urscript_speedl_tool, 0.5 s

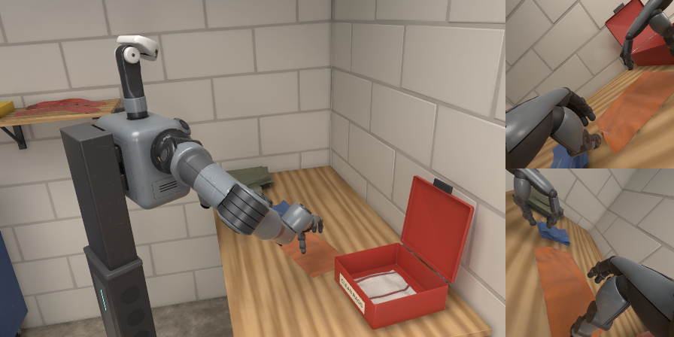R 142 739 1169, 10 97 20, 38 -23 90, 85, tips 17 -4 124, 28 97 125, 6 98 125, -17 98 121. L -3 740 1356, 41 91 9, -88 42 -21, 25, tips 17 -26 123, 25 -67 124, 6 -67 124, -14 -67 121. Base. Camera 844, -2 37 93, 100 6 0

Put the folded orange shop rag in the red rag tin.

speedl(in_tool([0.006, 0.053, 0.023, 0.12, 0.11, -0.42]), a=5) # right
rq_move(28) # right
set_thumb([0.000, 0.000, 0.000]) # right
set_index([0.000, 0.000, 0.000]) # right
set_middle([0.000, 0.000, 0.000]) # right
set_ring([0.000, 0.000, 0.000]) # right
speedl(in_tool([0.000, 0.000, 0.000, 0.00, 0.00, 0.00]), a=5) # left
rq_move(189) # left
set_thumb([0.000, 0.000, 0.000]) # left
set_index([0.000, 0.000, 0.000]) # left
set_middle([0.000, 0.000, 0.000]) # left
set_ring([0.000, 0.000, 0.000]) # left
set_base([0.000, 0.000, 0.000])
